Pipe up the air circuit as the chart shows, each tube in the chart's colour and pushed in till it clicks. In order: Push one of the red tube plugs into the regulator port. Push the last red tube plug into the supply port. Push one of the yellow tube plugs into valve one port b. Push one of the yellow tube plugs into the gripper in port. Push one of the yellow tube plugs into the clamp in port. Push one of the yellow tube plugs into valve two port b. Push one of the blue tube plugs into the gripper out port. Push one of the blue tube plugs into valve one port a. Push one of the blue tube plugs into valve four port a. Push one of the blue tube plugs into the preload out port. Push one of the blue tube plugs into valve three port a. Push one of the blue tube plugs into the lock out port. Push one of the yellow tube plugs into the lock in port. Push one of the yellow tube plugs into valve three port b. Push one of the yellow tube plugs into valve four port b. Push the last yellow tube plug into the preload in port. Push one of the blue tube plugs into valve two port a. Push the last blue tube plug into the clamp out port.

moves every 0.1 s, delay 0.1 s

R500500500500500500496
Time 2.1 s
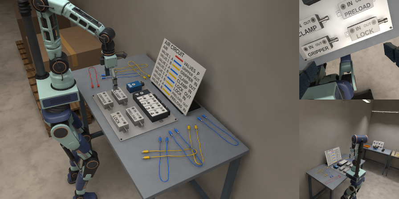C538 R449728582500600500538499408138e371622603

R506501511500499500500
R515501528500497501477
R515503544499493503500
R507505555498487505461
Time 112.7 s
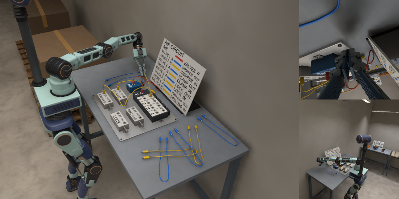C538 R490780688520566428596501527003e427719667

R498497502503493500500
R499498502504493500500
R499497502503493500500
R499497502503492500500
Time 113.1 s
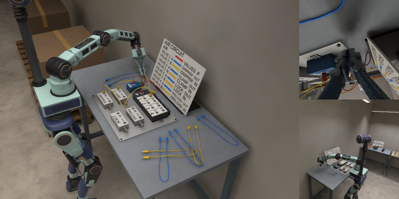C538 R490780688527568432593500536003e424700668

R501497502504487501500
R502496501505483502500
R503495501505481503500
R504494502505480503500
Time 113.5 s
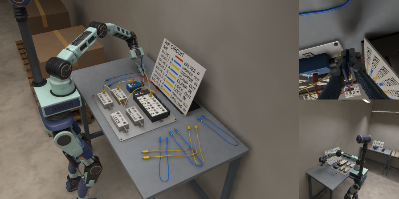C538 R491779687540573445581500559003e421683666

R505493502505481503500
R506492503505481503500
R507491504505480504500
R507490505505480504500
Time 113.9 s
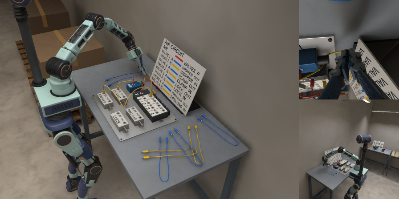C538 R494776686548577458565501576003e419669659

R507490506504480503500
R507490507503480502500
R506489509503480501500
R505488511503480501500
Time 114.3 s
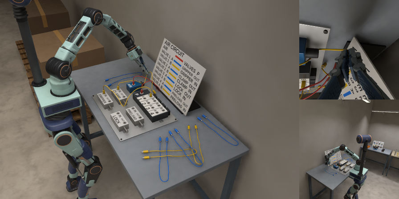C538 R497774686554580474542502591003e418660653

R504486513503480500500
R503486515503481500500
R501487515503484499500
R499491507501489500500
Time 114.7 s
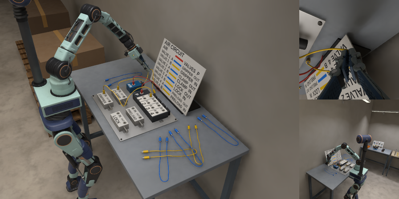C538 R498769690558581490517500599003e417653647

R499496501501494500500
hold
hold
R495484497
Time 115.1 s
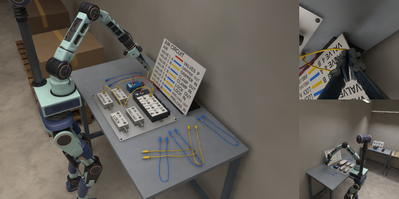C538 R498768691559581494512499599003e416651646

R490468493
R484457491500500501500
R482456491499501503500
R479455493499501504500
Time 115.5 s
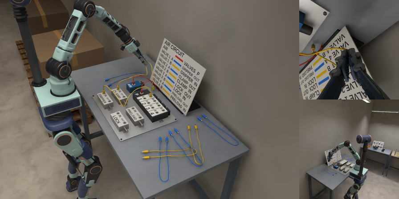C538 R492752687558582494512499599003e410641636

R476458493500500505500
R471461497500500506500
R466466502500500507500
R460477511500498507500
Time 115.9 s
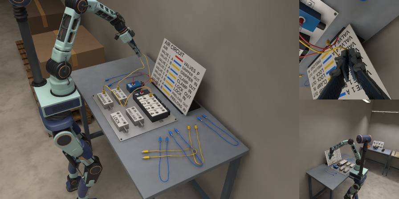C538 R478734686550586495512499599003e403632625

R457488519500496507500
R456499524500494506500
R457505525500493505500
R459510525500491505500
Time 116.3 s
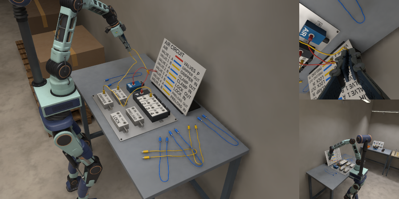C538 R459733696543590500502499600003e398631624

R459513525500490505500
R463519524500488504500
R469525523500486504500
R480535521500485504500
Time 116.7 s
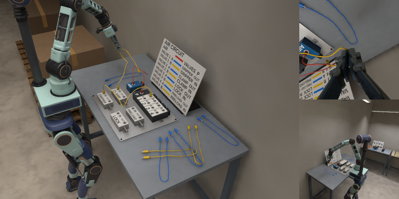C538 R446741705538592505486500599003e398632628

R492542517500485504500
R499548513500486505500
R502548508499488505500
R498549504499490505500
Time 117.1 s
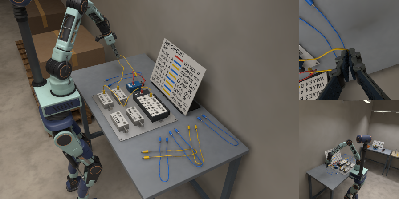C538 R444763711529595511465500594003e406640637

R492547500499491505500
R482544494499493505500
R475537489498495505500
R467527484498496505500
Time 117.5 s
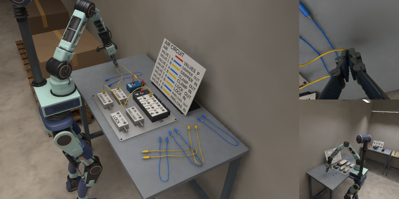C538 R437780709522597511457500590003e411647643

R463518481498498504500
R466510481498499504500
R473506485498500503500
R486503492499500502500
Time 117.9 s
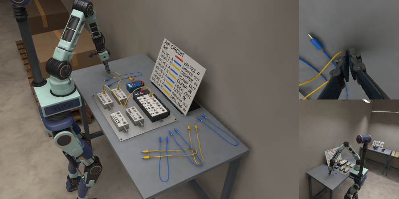C538 R423785702517598509455499589003e408645644

R495501497
hold
hold
hold
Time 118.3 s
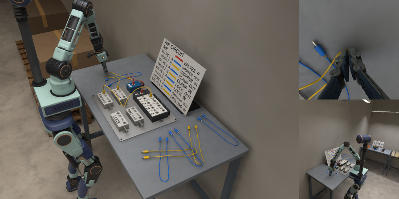C538 R422785701516598509455499589003e407645644

hold
hold
hold
hold
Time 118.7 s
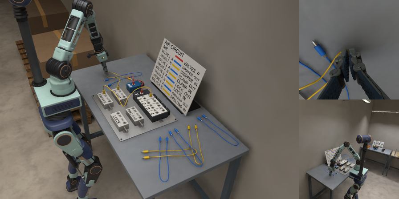C538 R422785701516598509455499589003e407645644

hold
hold
R499500499502506494500
R499499499505512487500
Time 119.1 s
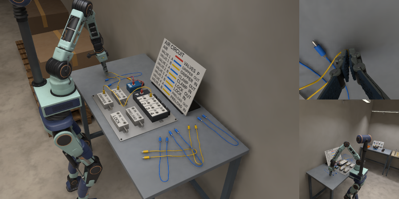C538 R422785701519598509458500591003e404644645

R497498499506514483500
R498498499506515482500
R499498500505515482500
R499498501503514482500
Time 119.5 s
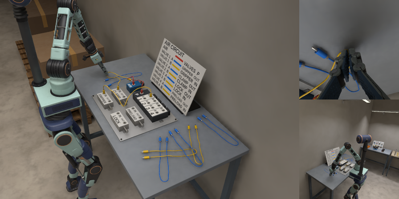C538 R421785700544589510478500598003e379645653

R499497501503514482500
R498498501502514481500
R498499501501514481500
R499499501500514482500e468531521
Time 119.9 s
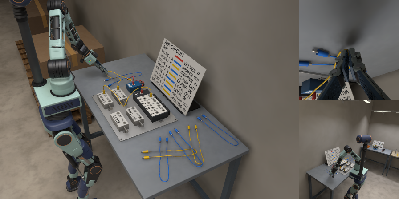C538 R420784701567574501499500600003e364654661

R499499502499513483500
R498499501499512484500
R499501500499508489500
hold
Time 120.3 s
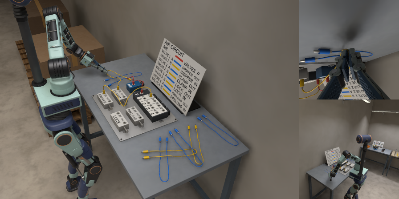C538 R420784702581557487516500599003e355667668

hold
R500500500
hold
R500501500
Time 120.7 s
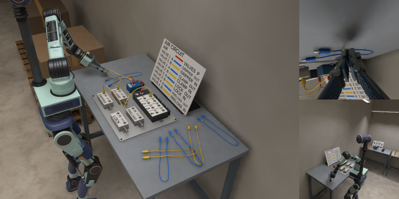C538 R420784702581557487516500599003e355667669

R504506499
R507510498500500500521
R506508499
hold
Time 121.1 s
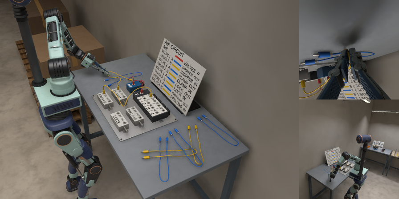C538 R422787701581557487516500599015e355669670

hold
R499496500
R495483501
R494469501500501502500
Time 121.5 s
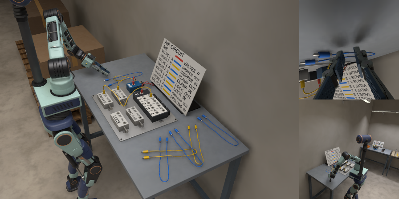C538 R421784701581557487516500599024e355667669

R503462499501503507500
R517461495502505511500
R529467490503506512500
R535476488502506511500
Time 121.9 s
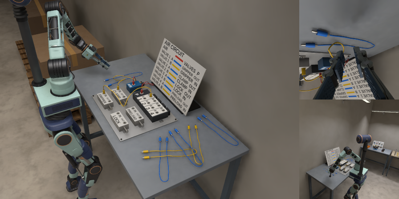C538 R427768699572568485522499598024e367650658

R539485487502505509500
R540493486502504509500
R536498486502504507500
R528500489502503505500
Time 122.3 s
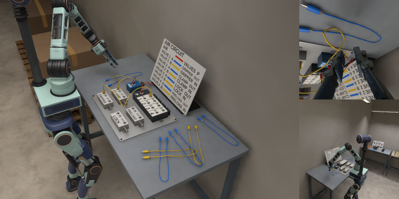C538 R445764693560578482529500596024e380644652

R515500494
hold
hold
hold
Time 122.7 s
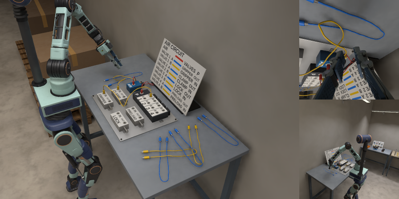C538 R447764692559579483529499596024e382643651

R501500500
hold
hold
hold
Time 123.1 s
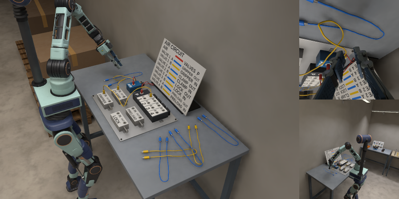C538 R447764692559579482529499596024e382643651

hold
hold
hold
hold
